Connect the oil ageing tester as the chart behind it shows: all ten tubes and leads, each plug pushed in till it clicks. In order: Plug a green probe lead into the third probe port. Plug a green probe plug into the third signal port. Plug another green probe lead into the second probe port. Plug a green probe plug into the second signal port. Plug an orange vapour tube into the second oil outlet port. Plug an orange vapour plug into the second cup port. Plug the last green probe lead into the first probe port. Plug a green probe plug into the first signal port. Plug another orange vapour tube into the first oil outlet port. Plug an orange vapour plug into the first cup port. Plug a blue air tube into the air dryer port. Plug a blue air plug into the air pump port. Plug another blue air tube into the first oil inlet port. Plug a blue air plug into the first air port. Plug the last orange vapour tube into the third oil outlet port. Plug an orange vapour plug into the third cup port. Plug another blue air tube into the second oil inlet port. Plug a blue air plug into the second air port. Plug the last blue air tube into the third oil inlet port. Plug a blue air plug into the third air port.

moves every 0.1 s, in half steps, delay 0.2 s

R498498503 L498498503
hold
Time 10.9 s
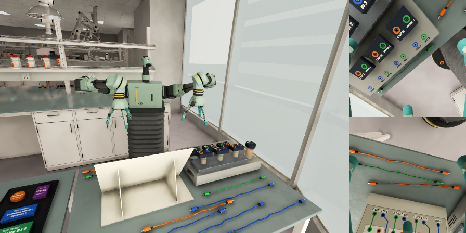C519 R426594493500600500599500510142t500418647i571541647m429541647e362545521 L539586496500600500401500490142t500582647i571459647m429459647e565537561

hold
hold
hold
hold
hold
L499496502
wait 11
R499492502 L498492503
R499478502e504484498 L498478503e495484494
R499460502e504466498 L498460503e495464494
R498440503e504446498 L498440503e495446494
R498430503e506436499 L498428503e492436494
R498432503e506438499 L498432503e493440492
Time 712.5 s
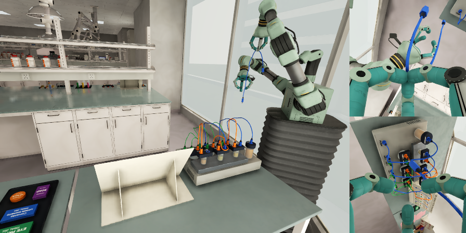C519 R627550560484584448476445420040t500472632i524514633m476514632e686507640 L636483546512591541475542413000t500507632i506495633m492496633e633479472

hold
hold
hold
hold
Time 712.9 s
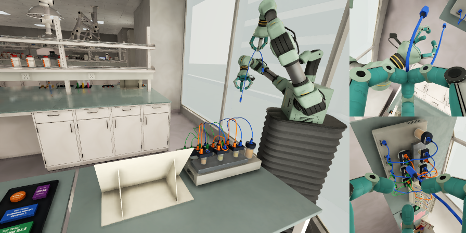C519 R627550560484584448476445420040t500472632i524514633m476514632e686507640 L636483546512591541475542413000t500507632i506495633m492496633e633479472

hold
hold
hold
hold
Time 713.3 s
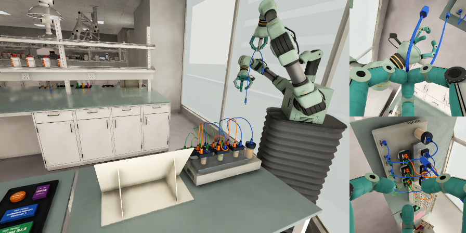C519 R627550560484584448476445420040t500472632i524514633m476514632e686507640 L636483546512591541475542413000t500507632i506495632m492496633e633479472

hold
hold
hold
hold
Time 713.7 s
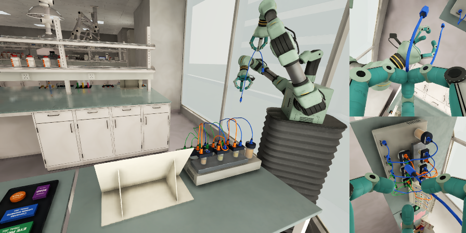C519 R627550560484584448476445420040t500472632i524514633m476514632e686507640 L636483546512591541475542413000t500507632i506495633m492496633e633479472

hold
hold
hold
hold
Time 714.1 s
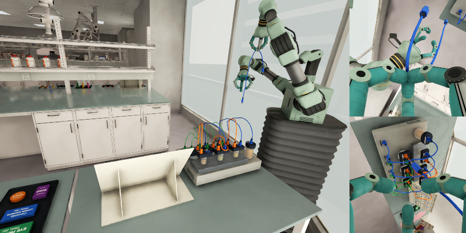C519 R627550560484584448476445420040t500472632i524514633m476514632e686507640 L636483546512591541475542413000t500507632i506495633m492496633e633479472

hold
hold
hold
hold
